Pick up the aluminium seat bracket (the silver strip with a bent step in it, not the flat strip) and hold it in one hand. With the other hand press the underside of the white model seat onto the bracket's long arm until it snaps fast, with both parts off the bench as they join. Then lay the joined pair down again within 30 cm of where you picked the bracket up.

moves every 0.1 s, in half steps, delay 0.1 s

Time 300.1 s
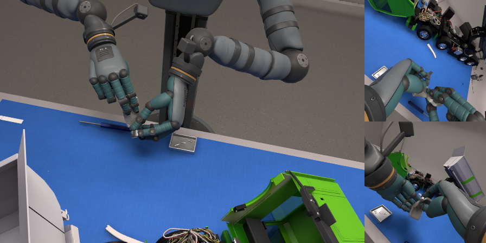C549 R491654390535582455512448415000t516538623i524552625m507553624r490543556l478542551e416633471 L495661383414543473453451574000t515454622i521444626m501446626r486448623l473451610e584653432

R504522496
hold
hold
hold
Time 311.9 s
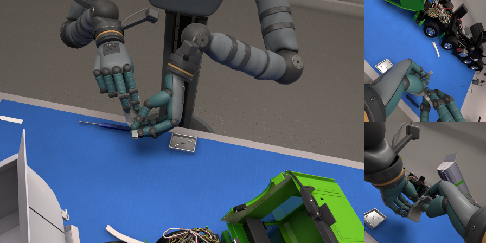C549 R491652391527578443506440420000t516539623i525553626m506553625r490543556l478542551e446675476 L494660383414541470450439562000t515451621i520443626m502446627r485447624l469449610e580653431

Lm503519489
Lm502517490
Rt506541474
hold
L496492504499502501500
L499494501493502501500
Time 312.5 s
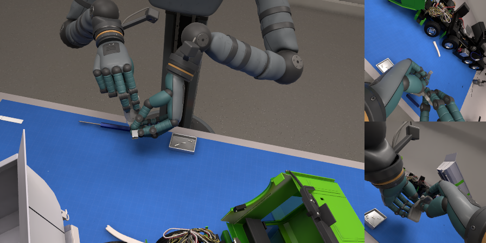C549 R491652391527578443506440420000t516539623i525553626m506553625r490543556l478542551e446675476 L494660383414541470450439561000t515451621i520443626m503445627r486447624l469449610e580653431

L501500499489502500500
L501504496487500499500
L501506496490500499500
L503506497496498499500
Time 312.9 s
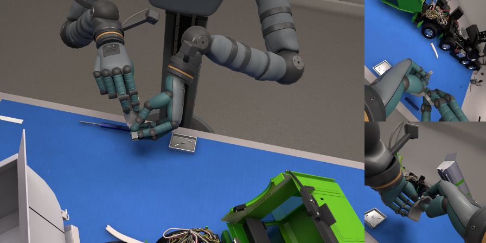C549 R491653390527578443506440420000t516539623i525553626m506553625r490543556l478542551e446675476 L494661382414539467450445567000t515452621i520443626m503446627r486448624l469451609e581655432

L504506501499496499500
L504506501500496500500
L503504503t500466476i499533481r502506497l501501500
Lt498472483i499530485m502515492
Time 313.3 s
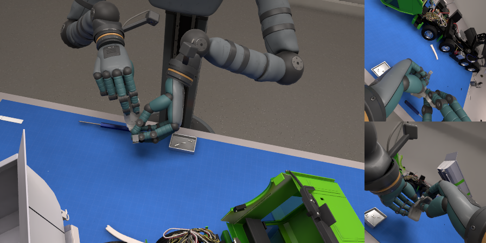C549 R491654390527578443506440420000t516539623i525553626m506553625r490543556l478542551e446675477 L494662382414538465449446567000t515452621i520443626m503446627r486448624l471453608e581655432

Lt496476486i499527487m502513493r501505498l499499500
Lm503514492
Lm504514492r501504498l501500500
L501498504499500499500t497471482i498529485m501513493r502505498
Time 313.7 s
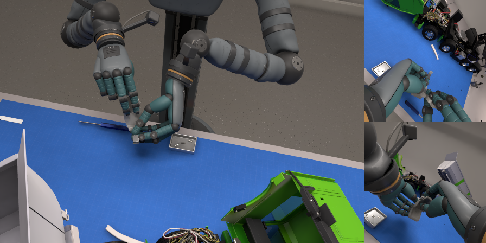C549 R491654390527578443506440420000t516539623i525553626m506553625r490543556l478542551e446675477 L495662382414538465449446566000t516453621i521443627m506446627r486448624l471452609e581655432

L501498507t496475485i498527487m497507497
L500498508499502499500t497472483i498528486l501500500
L499496507t498469480i498530484m500514493r501507497l502501499
L499494507501500501500t500465476i498533482m501516491l501501500
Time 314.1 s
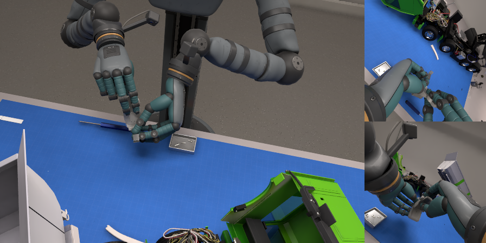C549 R491654390527578443506440420000t516539623i525553626m506553625r490543556l478542551e446675477 L495662382415539466449447567000t516452621i521443627m504445627r486448624l472452609e581655432

L497492508504498501500t500464474i499534481m501517490r502508496
L497492508507498501500m503518489r502506497e493490493
L496490507508498503500m502517490l501502499
L496490507508498503500m499513493
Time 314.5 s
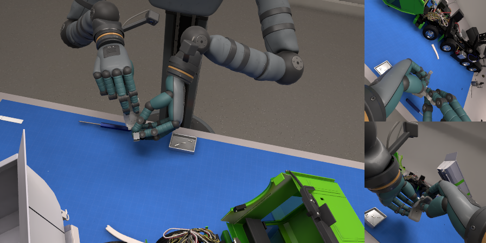C549 R491653390527578443506440420000t516539623i525553626m506553625r490543556l478542551e446675477 L495661383415540466448445565000t516452621i520443626m506446627r486449624l472451610e581654432

L496490507508498503500
Lm499514492r502508496
Lt501465475m501517490r502509496l501501499
Lm503518489l500501499
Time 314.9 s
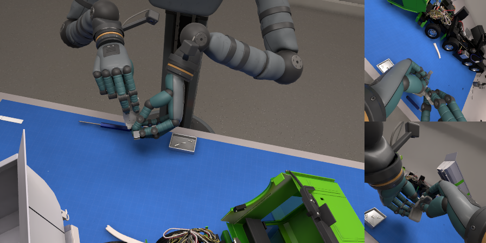C549 R491653390526578443506440420000t516539623i525553626m506553625r490543556l478542551e446675477 L495661383415541467447441561000t515452621i520443626m502445627r486447624l472452609e580653431

hold
Lm500516491
L499496504497502500500m502518489
L500500503493502501500m501516491
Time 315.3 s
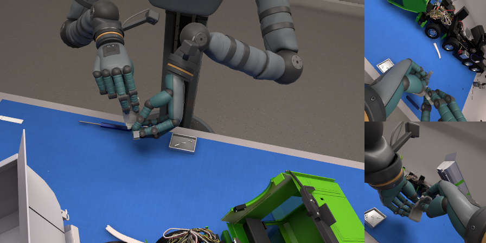C549 R491653390526578443506440420000t516539623i525553626m506553625r490543556l478542551e446675477 L495661383415541467447441561000t515452621i520443626m507445627r486447624l471451609e580653431

L503504500490502501500m496512494
L504508499490502499500m500516491
Rt506541475m498473479 L503508494492502500500m504519488l498500500
L501510493493500501500t500469479i499532483m503517490r502507497l501500500
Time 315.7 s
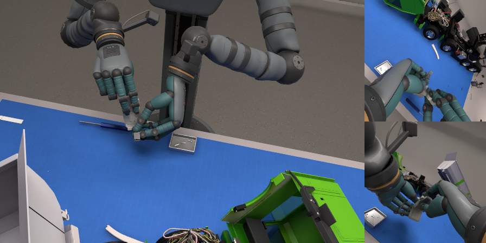C549 R491654390526578443506440420000t516539623i525553626m506553625r490543556l478542551e446675477 L495662383415539465448446566000t515452621i520443626m502446627r486448624l472452608e582655433

L499508496496496501500t497475485i500528486m503514492r501505498
L496504499499496501500t497476486i499527487m501512494
Lm499509495
L499500501t498471482i499529485m497508496
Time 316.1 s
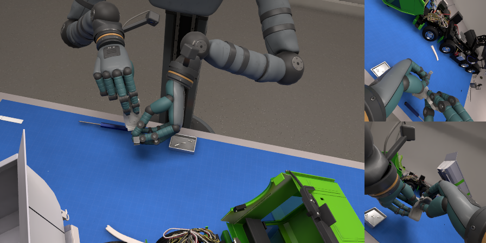C549 R491654390526578443506440420000t516538623i524553626m506553624r490543556l478542551e446675477 L495663381415537463448447567000t516453621i520443626m508446627r486449624l473452608e581656433

Lt500467478i498532483m500513493r502506497
Lt501464474i498534480m500516491r502507497
Li499534481m500515492
L497500503501500504500t501465476i499533481m498512494
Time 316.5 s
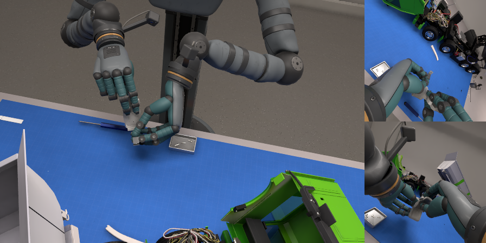C549 R491654390526578443506440420000t516538623i524553626m506553624r490543556l478542551e446675477 L495663381415537463448447567000t516452621i520443626m507445627r486448624l473452608e581656433

L497500503503500508500t498471482i498529484m496508496r501506497
L496500504503500508500t498474484i499528486m496507496e496516510
L497500506503500506500t499470481i499530484m499512494
L497496506504500504500t501466477i499533482m500515492r502507497e492512506
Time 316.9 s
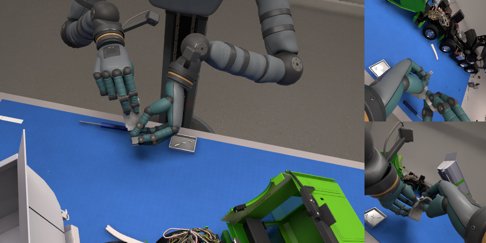C549 R491654390526578443506440420000t516538623i524552626m506553624r490543556l478542551e446675477 L494663381413533464451443566000t516452621i520443626m505445627r486448624l473452608e581658434

L497494508t502464475i499534481m500516492
L497494508504500501500m500515492l501501500
L497492508504500501500t501465475
L497490508504500501500
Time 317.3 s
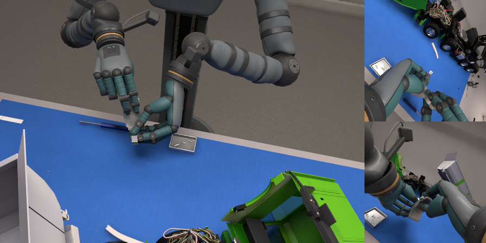C549 R491653390527578443506440420000t516538623i524552626m506553624r490543556l478542551e446675477 L494662382412533465452440564000t516452621i520443626m507446627r486449624l472451609e580659435

L497490508m497511495
L499492507501500501500
hold
Lt501465475m498513492l503504498
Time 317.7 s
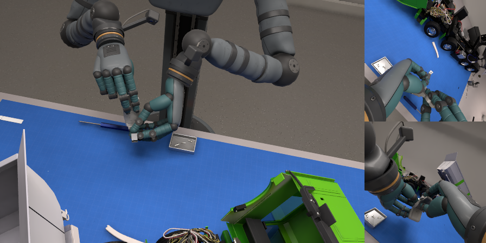C549 R491653391527578443506440420000t515538623i524552626m506553624r490543556l478542551e446675477 L494662383412534466452438562000t516452621i520443626m506445627r486448624l472450610e580659434

hold
Lm500515492
L499498501499500499500m501516491
L499504499496502499500m500514492
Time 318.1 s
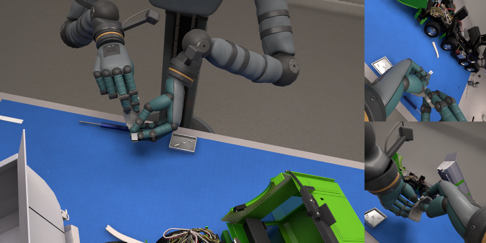C549 R491653391527578443506440420000t515538623i524553626m506553624r490543556l478542551e446675477 L494662383412534466452439563000t516452621i520443626m507446627r486448624l472451609e580659434

L500506497494508497500m496511494
L500508494494512494500
L500504494497518489500m500515492l501501500
L499500496501524484500t501466476i499533481m501515491l499500500
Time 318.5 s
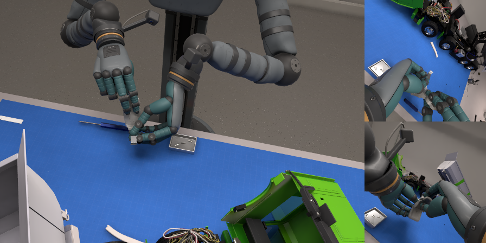C549 R491654390527578443506440420000t516538623i524552626m506553624r490543556l478542551e446675477 L493663381411536471455443568000t516452621i520443626m504446627r486448624l474454608e582657434

L497498494503526483500t499472483i499530485m502514492r501506498l499499501
L496498496501526484500t497476487i499527487m504514492r501504498
L497496500501518490500t497476486
Rt507542474m498474480 L499494504501510493500
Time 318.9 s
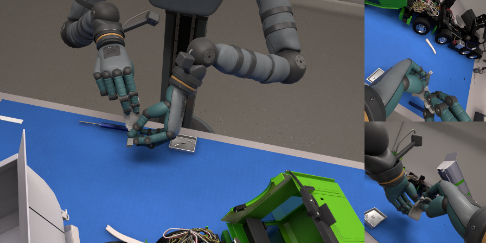C549 R491654390527578443506440420000t516538623i524553626m506552624r490543556l478542551e446675477 L492664381412546489462446575000t516453621i520443626m501447626r486449623l473453609e582652431

L500494506
L499494507
L500494506
Lt497474485i499528486m504514492
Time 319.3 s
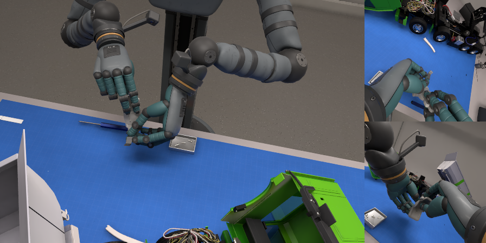C549 R491653390527578443506440420000t516538623i524553626m506552624r490543556l478542551e446675477 L492663381413548491463447576000t516453621i520443627m501447626r486449623l473453609e582652430

Lt498471482i499530485m504515491
Lt500467478i499532483m504516491r501505498
Lt501465476i499533482m501514492
L501500501500498503500t499469480i499529484m500512493
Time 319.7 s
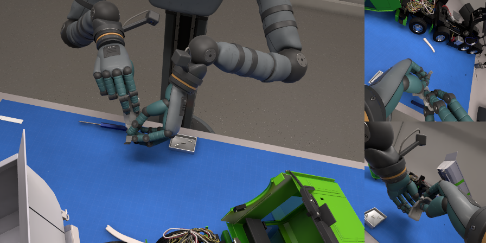C549 R491653390527578443506440420000t516538623i525553626m506552624r490543556l478542551e446675477 L492663381413548491463447576000t516453621i520444626m505446627r486449623l473452609e582651430

L501502501499494507500t498473484i499527486m503514492e506502503
L503504500499492507500t498475486i499525487r501504499
L503504500499492507500t497477487i499524488m500510495
L503502500499494504500t497478488i498523489m496504498
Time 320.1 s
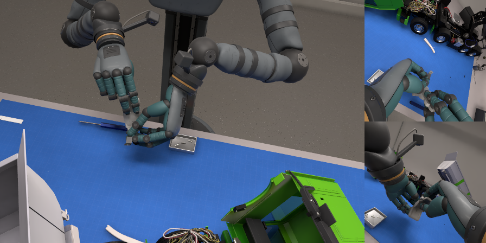C549 R491654390526578443506440420000t516538623i524553626m506552624r490543556l478542551e446675477 L493663381412545487462446575000t516453621i521445626m509446627r486449624l473452609e583653431

Lt495484492i499519491r501503498l500499500
L501500501t495487494i499517493m499507497
Ri493477487m498475481 Lt496487494i500516493m500508496
Li504515494r500502499
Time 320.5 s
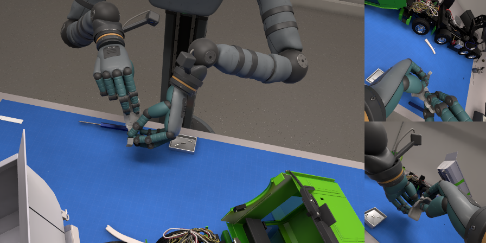C549 R491654390527578443506440420000t516538623i524553626m506552624r490543556l478542551e446675477 L493663381411543485461446574000t513454622i517445626m505445627r486449623l473452609e583653432

hold
hold
L503498503497496503500t497485493i499516493
L504498504493490507500
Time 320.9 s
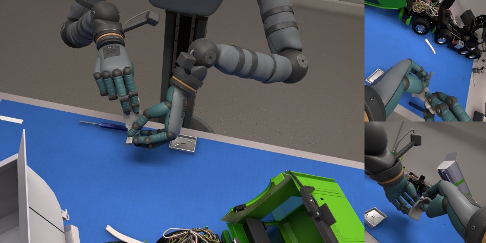C549 R491654390527578443506440420000t516538623i524553625m506552624r490543556l478542551e446675477 L493663381411544485461446574000t515455622i522445626m505446627r485447624l473452609e583653432

L506496506490486510500
L506494506487484510500t498483492m500506497r502505498
L506494506487486510500t499479490i496517492
L503496506490488510500t500476488i496519491m500507497r502506498
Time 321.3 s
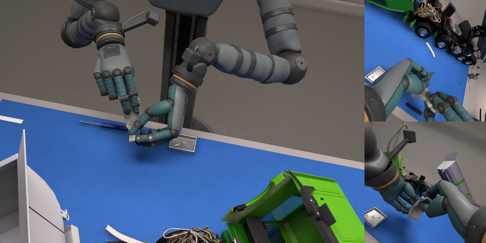C549 R491654390527578443506440420000t516538623i524553625m506552624r490543556l478542551e446675477 L494662380411537474457448574000t514457623i523446626m505446626r485447624l473452609e584657434

L501496507493492507500t501474486
L500494508t503474486
L499494510503498500500t503475487m500507496
L499492510508498500500
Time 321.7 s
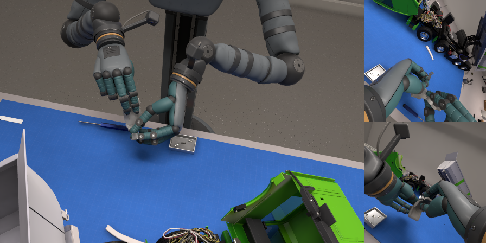C549 R491654390527578443506440420000t516538623i524552625m506552624r490543556l478542551e446675477 L494661381411531467455450574000t513456622i521445626m505446627r486447624l473452609e584659436

L497492508508500500500r501505498l502501499
L496492510507500501500
L497494508506500503500
Lt504475486i499519491m500507497
